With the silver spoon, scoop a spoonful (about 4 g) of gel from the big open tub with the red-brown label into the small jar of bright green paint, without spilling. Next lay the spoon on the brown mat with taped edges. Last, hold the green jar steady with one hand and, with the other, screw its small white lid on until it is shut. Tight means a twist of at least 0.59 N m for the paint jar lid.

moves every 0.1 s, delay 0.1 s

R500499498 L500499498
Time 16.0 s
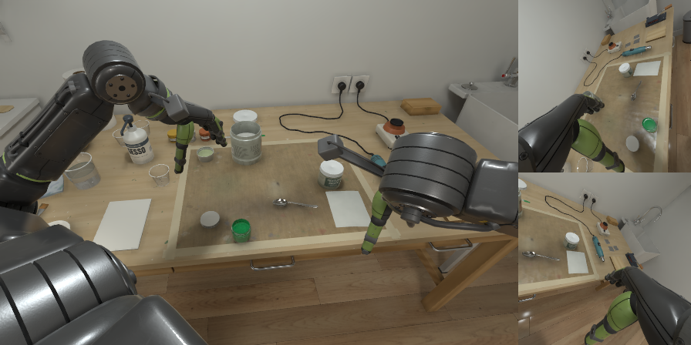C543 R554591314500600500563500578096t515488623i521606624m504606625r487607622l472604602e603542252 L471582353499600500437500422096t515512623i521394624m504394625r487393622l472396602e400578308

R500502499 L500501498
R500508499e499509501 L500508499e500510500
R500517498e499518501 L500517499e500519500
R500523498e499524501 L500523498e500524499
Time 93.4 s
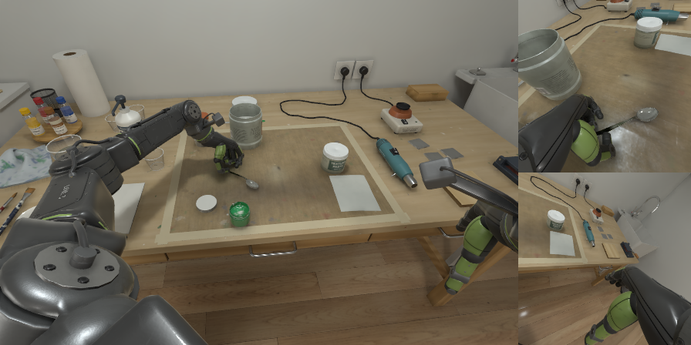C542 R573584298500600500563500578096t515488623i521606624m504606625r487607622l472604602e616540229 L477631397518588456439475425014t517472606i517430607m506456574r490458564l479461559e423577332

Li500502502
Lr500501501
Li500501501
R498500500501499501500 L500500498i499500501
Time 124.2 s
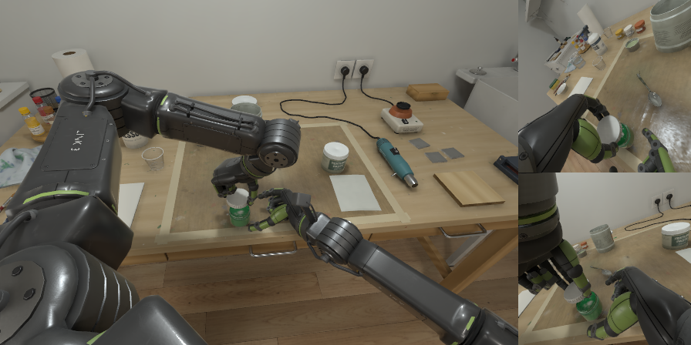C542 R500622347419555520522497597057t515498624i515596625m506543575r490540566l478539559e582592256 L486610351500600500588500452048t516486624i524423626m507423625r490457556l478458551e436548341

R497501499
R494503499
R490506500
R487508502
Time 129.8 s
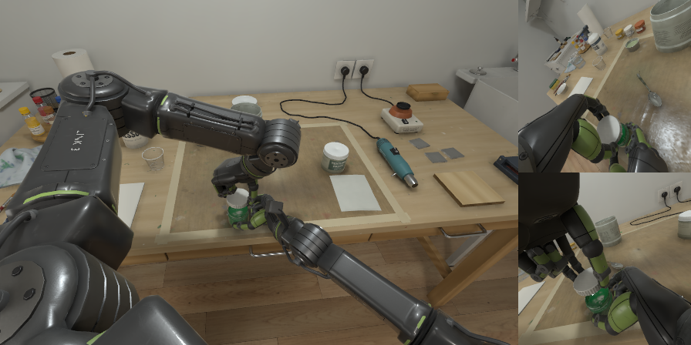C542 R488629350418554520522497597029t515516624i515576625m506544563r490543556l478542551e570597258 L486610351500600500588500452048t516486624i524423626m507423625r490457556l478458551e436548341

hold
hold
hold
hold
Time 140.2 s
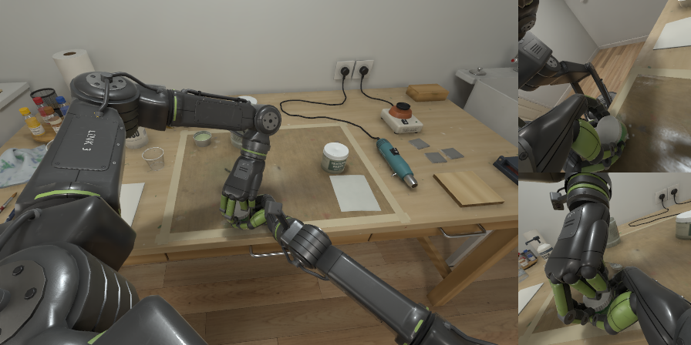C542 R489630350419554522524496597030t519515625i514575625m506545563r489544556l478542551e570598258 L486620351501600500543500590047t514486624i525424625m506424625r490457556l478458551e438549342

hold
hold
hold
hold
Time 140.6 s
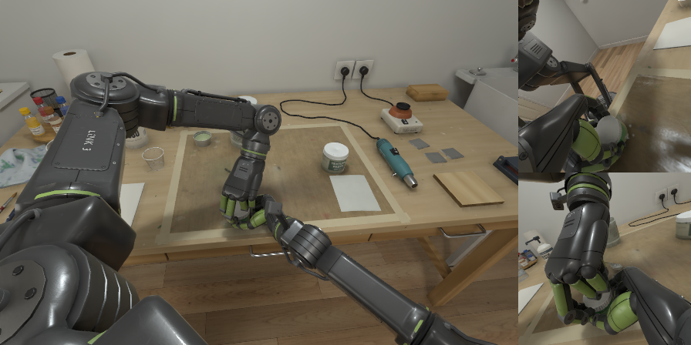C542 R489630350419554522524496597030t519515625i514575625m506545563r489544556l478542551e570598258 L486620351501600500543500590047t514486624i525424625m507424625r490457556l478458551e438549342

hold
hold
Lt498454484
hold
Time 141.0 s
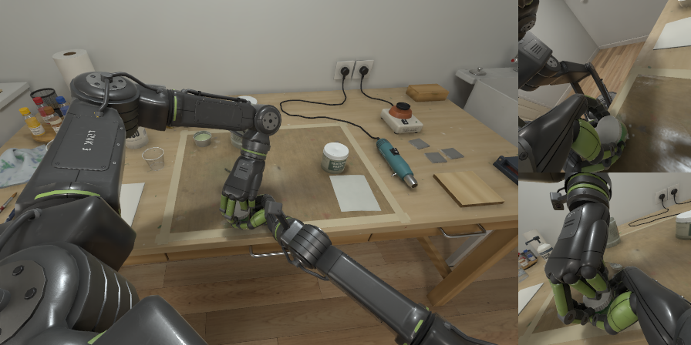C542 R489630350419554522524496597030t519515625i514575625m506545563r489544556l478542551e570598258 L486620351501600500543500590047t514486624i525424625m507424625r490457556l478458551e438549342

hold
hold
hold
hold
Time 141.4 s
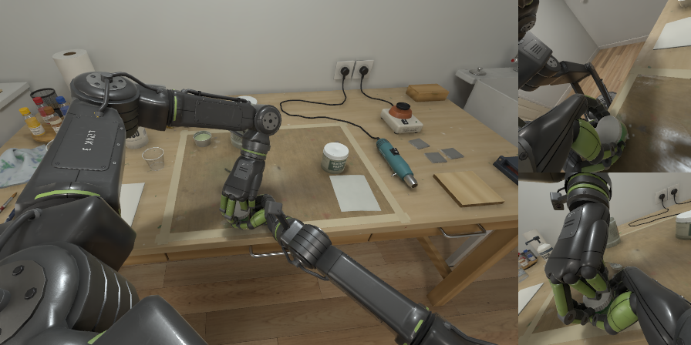C542 R489630350419554522524496597030t519515625i514575625m506545563r489544556l478542551e570598258 L486620351501600500544500590047t514486624i525424625m507424625r490457556l478458551e438549342

Lt499453484i496523494
hold
hold
L499501499500510500500
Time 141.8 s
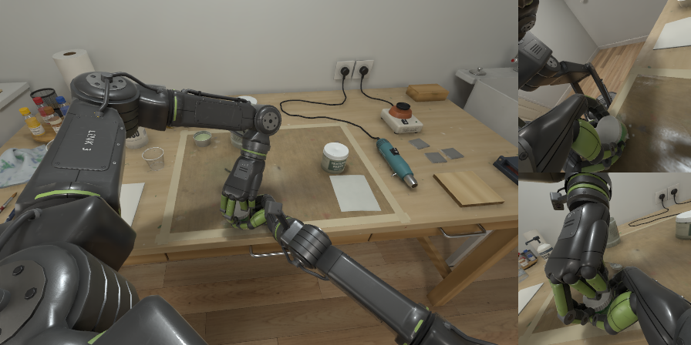C542 R489630350419554522524497597030t519515625i514575625m506545563r489544556l478542551e570598258 L486620351501600500544500590047t514486624i523424625m507424625r490457556l478458551e438549342

L499501499500517500500
L499502498500513501500
L499502498
hold
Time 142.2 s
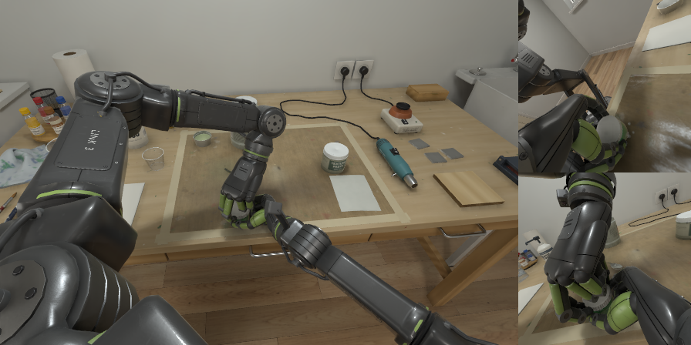C542 R488630350419554522524496597030t520515625i514575625m506545563r489544556l478542551e569598258 L486620351501600500556500583047t517486624i523424625m506425625r490457556l478458551e440548342

hold
hold
L499502499500511501500
L499501499500517501500t495453483
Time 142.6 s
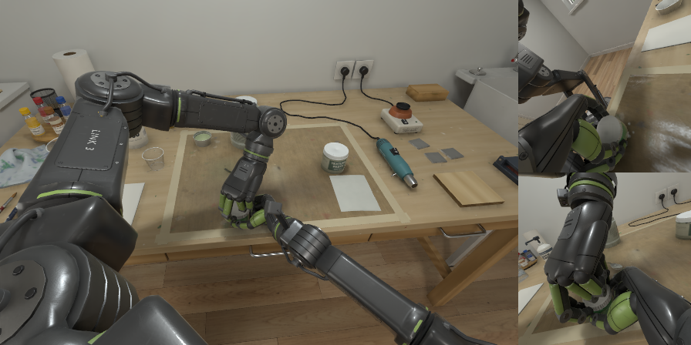C542 R488630350419554522524497597030t520515625i514575625m506545563r489544556l478542551e569598258 L486620351501600500557500582047t517486624i523424625m506425625r490457556l478458551e441548343

L499501498500513500500
L499501499500507500500t494453483m501519494
hold
hold
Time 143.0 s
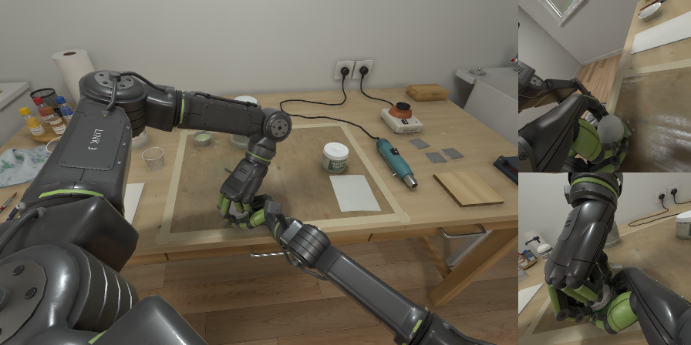C542 R488629351419554522524496597030t521516625i514575625m506545563r489544556l478542551e569599258 L486620350501600499567500574046t517486624i522424625m506426625r490457556l478458551e441548343

hold
L499501499501510500500
L499501499501517500500t493453483
L499501499500514501500
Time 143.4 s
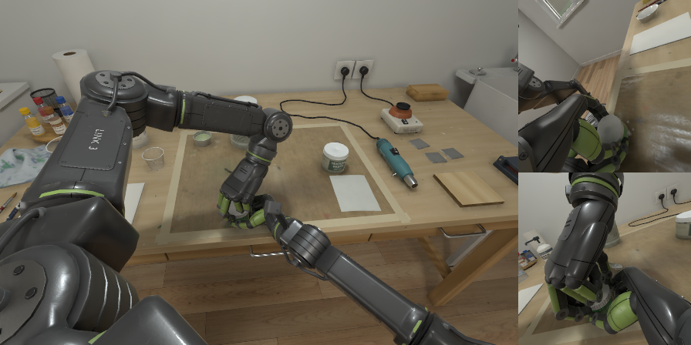C542 R488630351419554522524496597030t521516625i514576625m506545563r489544556l478542551e569599258 L486620350501600500573500569046t518486624i522424625m506427625r490457556l478458551e442548343

hold
Lt492453483i499524494m500517495
hold
hold
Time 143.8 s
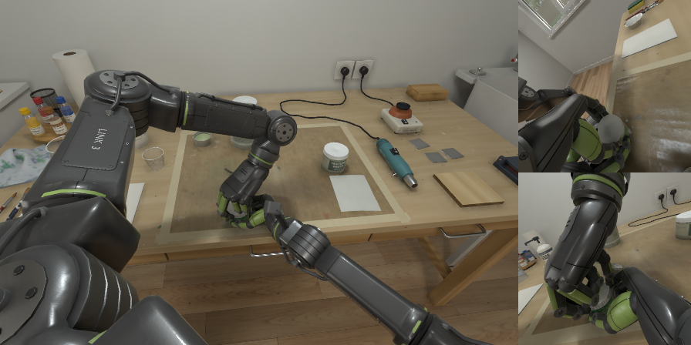C542 R488630351419554523525496597030t521516625i514576625m506545563r489544556l478542551e569599258 L486620350500600499577501564046t517487624i522424625m506427625r490457556l478458551e443548343

hold
hold
hold
Lt492453483i500524494
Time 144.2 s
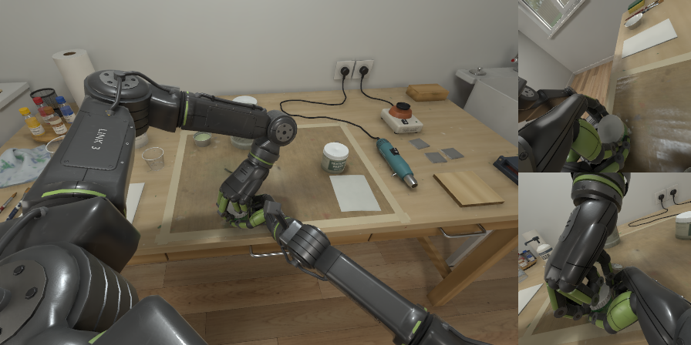C542 R488630351419554523525496597030t521516625i514576625m506545563r489544556l478542551e569599258 L486620350500600499577501564046t516486624i522424625m505427625r490457556l478458551e443548343

hold
hold
hold
hold
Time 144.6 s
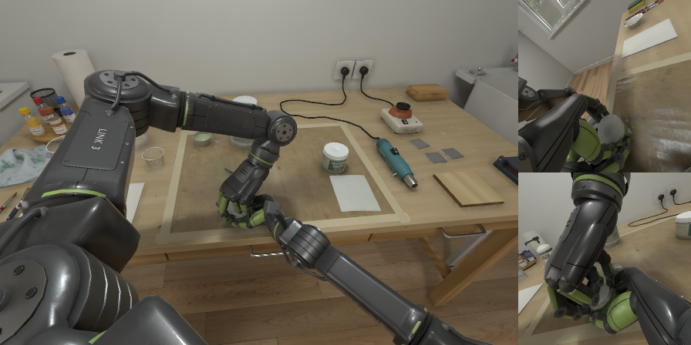C542 R488630351419554523525496597030t522516625i514576625m506545563r489544556l478542551e569599258 L486620350500600499577501564046t514486624i524424625m506427625r490457556l478458551e443548343

hold
hold
hold
hold
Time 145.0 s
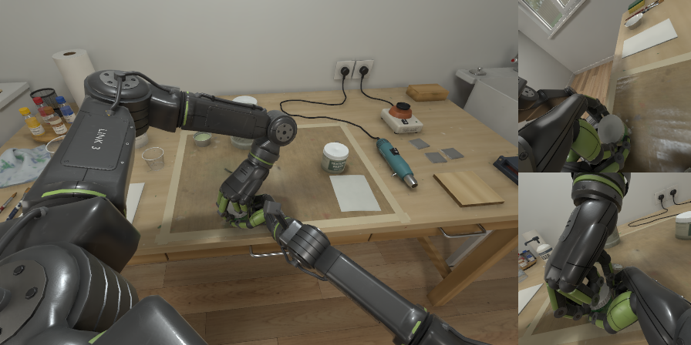C542 R488630351419554523525496597030t522516625i514576625m506545563r489544556l478542551e569599257 L486620350500600499577501564046t514486624i524424625m506427625r490457556l478458551e443548343

hold
hold
hold
hold
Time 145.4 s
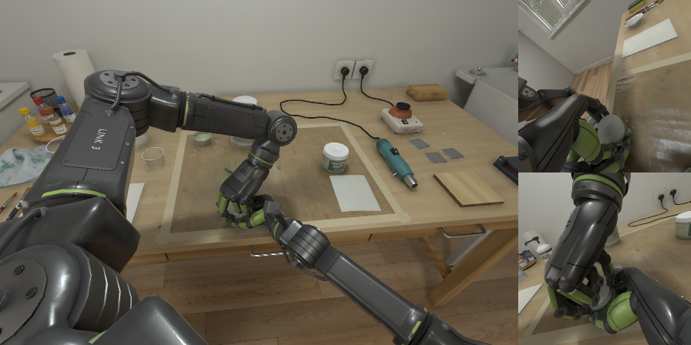C542 R488630351419554523525496597030t522516625i514576625m506545563r489544556l478542551e569599257 L486620350500600499577501564046t514486624i524424625m506427625r490457556l478458551e443548343

hold
hold
hold
hold
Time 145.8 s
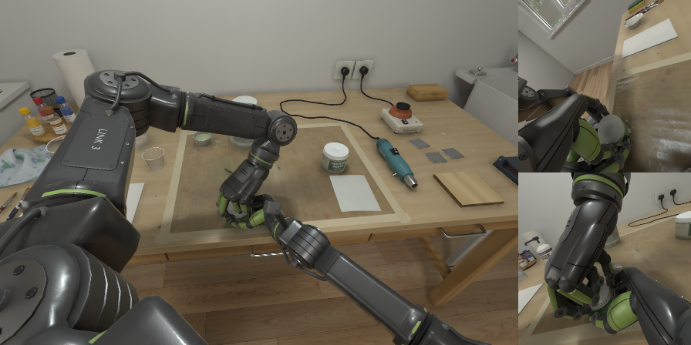C542 R488630351419554523525496597030t522516625i514576625m506545563r489544556l478542551e569599257 L486620350500600499577501564046t514486624i524424625m506427625r490457556l478458551e443548343

hold
hold
Lt496453483i497523494
hold
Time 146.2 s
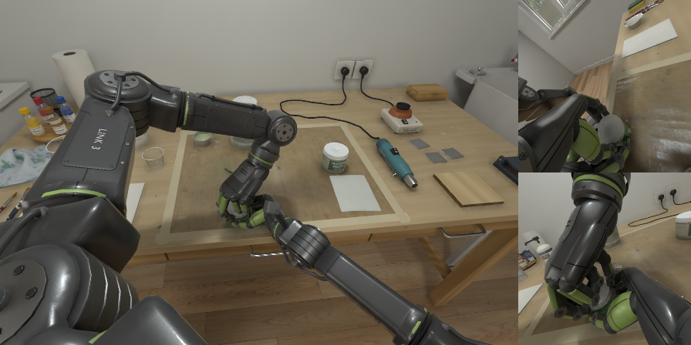C542 R488630351419554523525496597030t522516625i514576625m506545563r489544556l478542551e569599257 L486620350500600499577501564046t514486624i524424625m506427625r490457556l478458551e443548343

hold
hold
hold
hold
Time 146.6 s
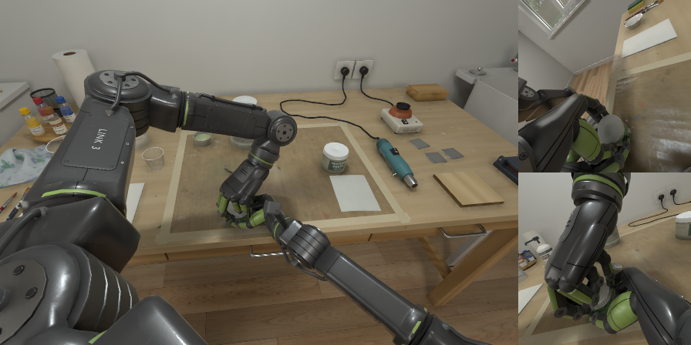C542 R488630351419554523525496597030t522516625i514576625m506545563r489544556l478542551e569599258 L486620350500600499577501564046t514486624i523424625m506427625r490457556l478458551e443548343

hold
hold
L499501499501503500500
hold
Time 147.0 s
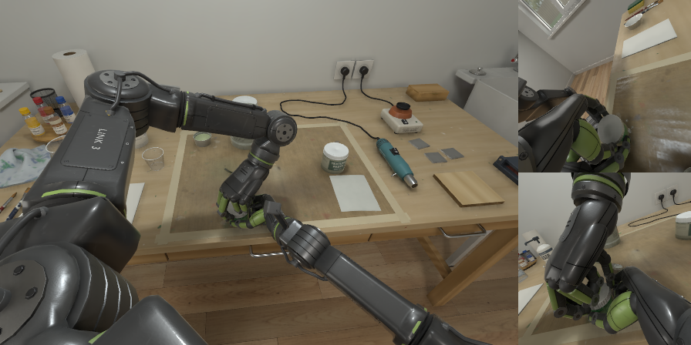C542 R488630351419554523525496597030t522516625i514576625m506545563r489544556l478542551e569599258 L486620350500600499577501564046t514486624i523424625m506427625r490457556l478458551e443548343

hold
hold
hold
hold
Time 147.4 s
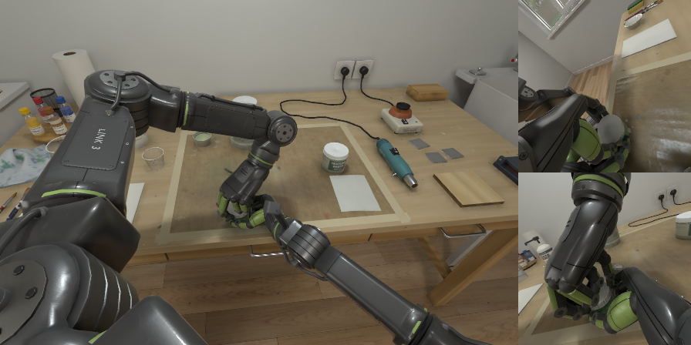C542 R488630351419554523525496597030t521516625i514576625m506545563r489544556l478542551e569599258 L486620350500600499577501564046t514486624i523424625m506427625r490457556l478458551e443548343

hold
hold
hold
hold
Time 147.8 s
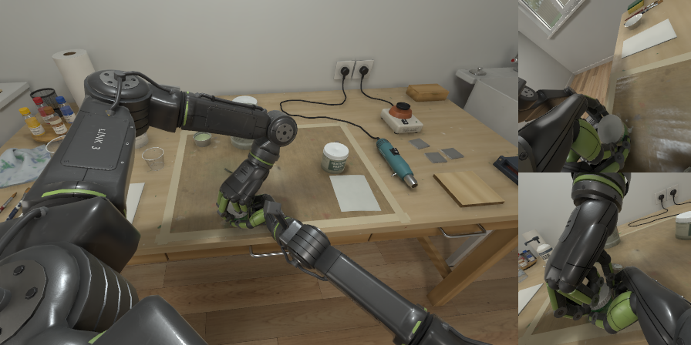C542 R488630351419554523525496597030t521516625i514576625m506545563r489544556l478542551e569599258 L486620350500600499577501564046t514486624i523424625m506427625r490457556l478458551e443548343

hold
hold
hold
hold
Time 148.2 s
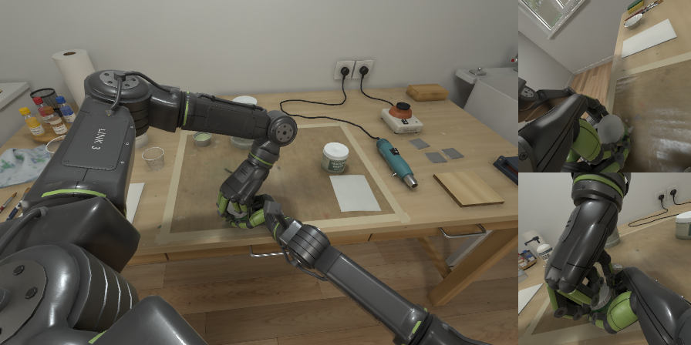C542 R488630351419554523525496597030t521516625i514576625m506545563r489544556l478542551e569599258 L486620350500600499577501564046t514486624i523424625m506427625r490457556l478458551e443548343

hold
hold
hold
hold
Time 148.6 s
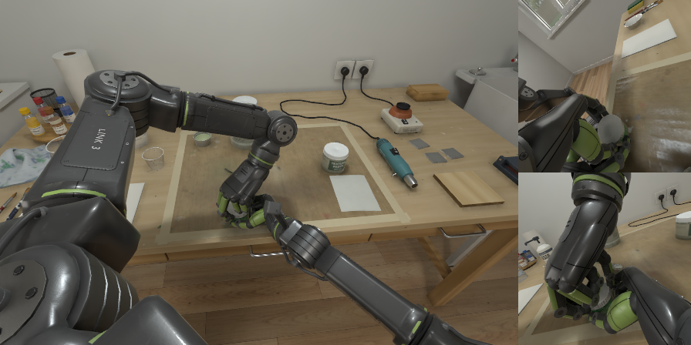C542 R488630351419554523525496597030t521516625i514576625m506545563r489544556l478542551e569599258 L486620350500600499577501564046t514486624i523424625m506427625r490457556l478458551e443548343

Lt497453483i499524494m501516496
hold
hold
hold
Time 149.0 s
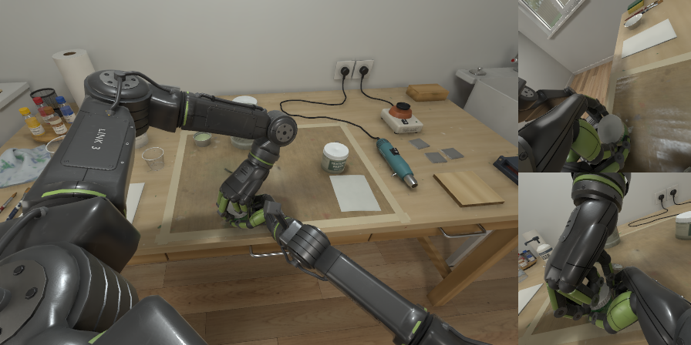C542 R488630351419554523525496597030t522516625i514576625m506545563r489544556l478542551e569599258 L486620350500600499577501564046t514486624i523424625m506427625r490457556l478458551e443548343

hold
Rt500544484i508457484r500499500 L498500500501496500500t497470493i499515497m501510498
Rt496526495i504473495m500499504r501498503l501498502 L498499500501491500500t499495500i500503500m500502500
Rt494497500i501504502m500499506r501496505l501497504 L499499500501494500500t500502500i500498500m500498500
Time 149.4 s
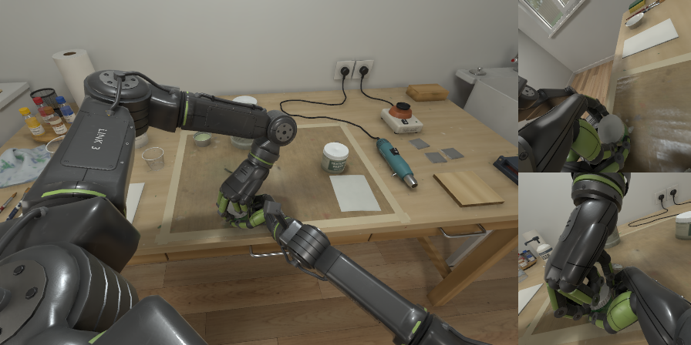C542 R488629351419554523524496597030t521516625i514576625m506545563r489543556l478542551e569599258 L486620350500600499573501568046t513487624i523424625m506427625r490457556l478458551e442549343

Rt494482500i501519501m500498508r501497506l501498507 Lt501503500i500496500m500496500
Rt494480499i501521499m500499508r500499507 Lt501507499i500492500m500492500r500501501l500501501
Ri501518498r499501504l500500505 L501498499t502514500i500484500m500484500r500500503l500500503
Rt500495499i502511498r500500502 L502498499500500500500t502512499i500490500m500487500r500501504l500501504
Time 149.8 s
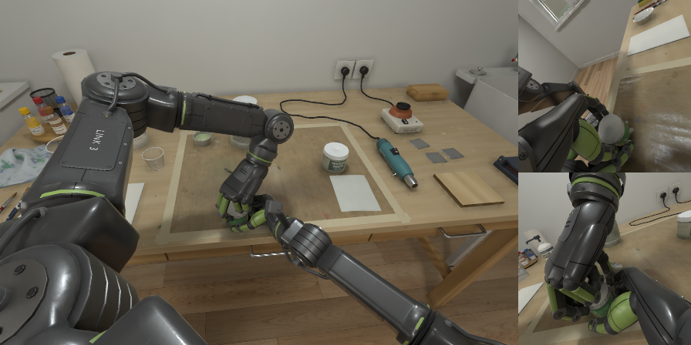C542 R488630350419555521523497597055t515499625i515595625m506543573r491540564l479539558e570597258 L486620350500600500571500571059t514492624i523416626m506420625r490458557l478459552e442549343

Rt501500500r500500501l500500503 L502497499i500497500m500493500r500503504l501503504
Ri502500500 L502495500t500506499r500502505l501502504e502495500
Rt500501500i501496501 L501491500r500500504l501501504
R501498497i500494501l499500501 L501483500t499505500m500501500r500499503
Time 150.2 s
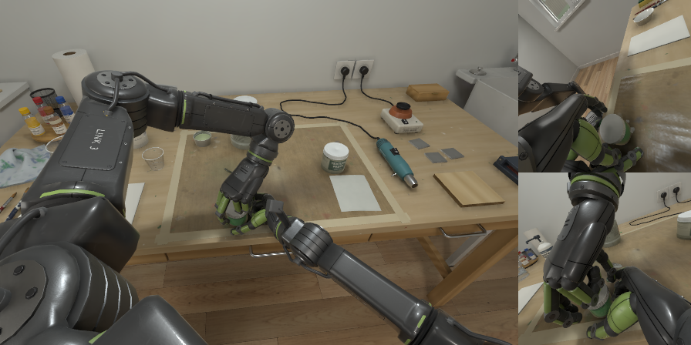C542 R489629350419555520523497597062t515497625i516604623m506543574r490540566l479539561e571597258 L486619351500600500571500571072t516497624i523410626m506410625r490460563l479461557e442547343

R505495496i500493502 L501475499r500500502
R511491495i499494501 L501467499t499502500
R516486494l500500499 L501460499t499497500r500501501
R520482491 L501455498t500495501e497484497
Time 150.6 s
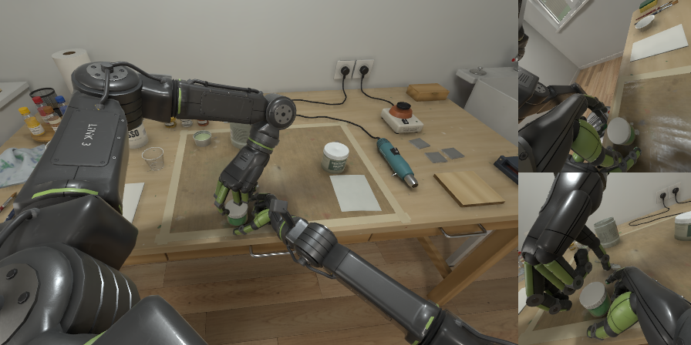C543 R491628349419555520522497597058t515498624i516597625m506543574r490540566l478539561e574596257 L486610351500600500571500571076t515501624i523410626m506410625r490459565l479461559e441544342

R523478487 L500453498e499474495
R523474482 L500457499e502466493
R521470477 L500463499t500499500e504465491
R519466472 L500473499e504473492
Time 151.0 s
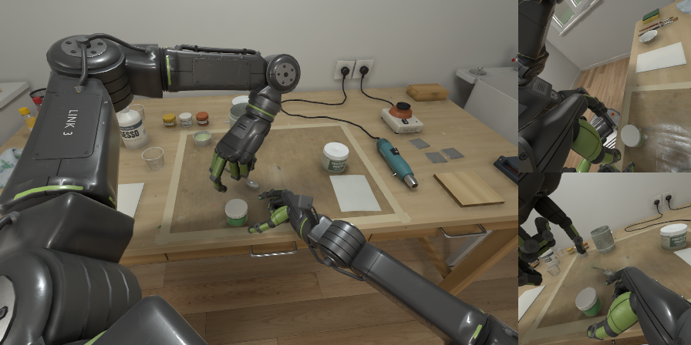C543 R502617343418554520523497597057t515498624i515595625m506543574r490540566l478539560e588591252 L487589350500600500571500571071t515497625i523410626m506410625r490460566l479461559e440530338

R517466469 L500482499e503484495
R515468472 L500491499e502492498
R513473476
R509481483500499500500
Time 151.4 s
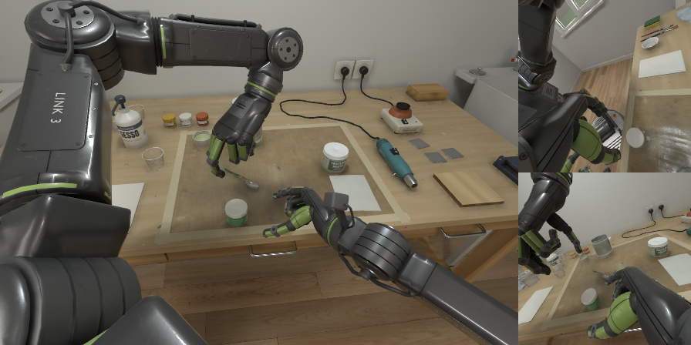C542 R509603331419554521523497597057t515498624i515595625m506543574r490540566l478539560e599586245 L486582351500600500571500571071t515496625i523410626m506410625r490460566l479461559e441525337

R505488489
R502493494
hold
hold
